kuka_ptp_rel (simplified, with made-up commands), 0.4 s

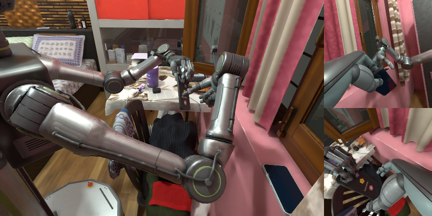R joints 41 54 103 87 -102 70, 608 -333 1028, -27 72 -64, 86 -11 -50, 98, tips 18 -2 148, 28 113 149, 8 114 149, -12 48 78, -25 47 71. L joints 67 -9 59 84 -84 -32, 632 -231 1056, -45 -62 -64, -15 76 -63, 4, tips 16 -44 147, 23 -67 150, 4 -64 149, -15 -61 145, -33 -62 130. Torso joints 623. Camera 72 -736 1400, 55 63 -55, 75 -66 0

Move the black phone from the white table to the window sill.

R: PTP_REL {A1 -1.51, A2 -0.02, A3 -0.20, A4 1.53, A5 3.35, A6 -0.98}
R: GRIP(91.8)
R: SET_thumb({thumb_x -0.1, thumb_y 4.4, thumb_z 0.5})
R: SET_index({index_x -0.2, index_y -2.2, index_z 0.0})
R: SET_middle({middle_x 0.5, middle_y -1.6, middle_z 0.0})
L: GRIP(0.0)
